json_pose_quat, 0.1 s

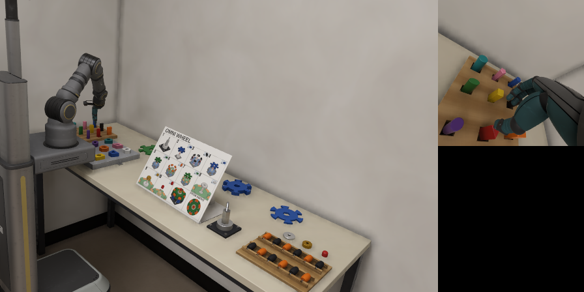R 446 345 914, -1 -1 -100, 44 90 -1, 40, tips 13 13 105, 18 65 105, 3 66 105. Base. Camera -736 -1536 1597, 74 59 -33, 65 -75 13
{"arm": {"position": [0.446, 0.345, 0.914], "rotation": [0.002, -0.226, -0.974, 0.004], "gripper": 0.040, "thumb": [0.013, 0.013, 0.105], "index": [0.018, 0.065, 0.105], "middle": [0.003, 0.066, 0.105]}, "base": [0.000, 0.000, 0.000]}

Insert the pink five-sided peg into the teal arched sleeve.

{"arm": {"position": [0.449, 0.425, 0.914], "rotation": [-0.001, -0.281, -0.960, 0.001]}}
